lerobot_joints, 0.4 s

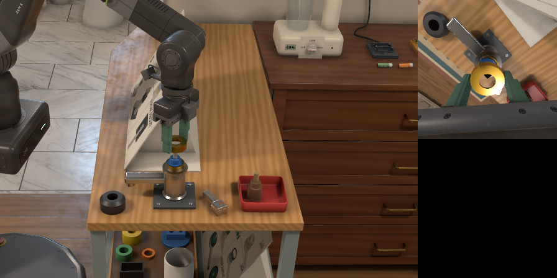R joints 12 42 73 1 65 -167, 588 -166 159, 0 0 -100, 43 90 0, 51. Torso joints 481. Base. Camera 833 -1473 1031, -11 83 -54, 99 16 5
{"j1.pos": 12.3, "j2.pos": 41.6, "j3.pos": 73.1, "j4.pos": 0.7, "j5.pos": 65.5, "j6.pos": -166.8, "grip.pos": 46, "t1.pos": 481.0, "forward.pos": 0.0, "left.pos": 0.0, "turn_left.pos": 0.0}

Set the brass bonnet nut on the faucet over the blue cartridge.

{"j1.pos": 12.2, "j2.pos": 42.8, "j3.pos": 73.9, "j4.pos": 0.7, "j5.pos": 63.5, "j6.pos": -166.6, "grip.pos": 37, "t1.pos": 480.9, "forward.pos": 0.0, "left.pos": 0.0, "turn_left.pos": 0.0}
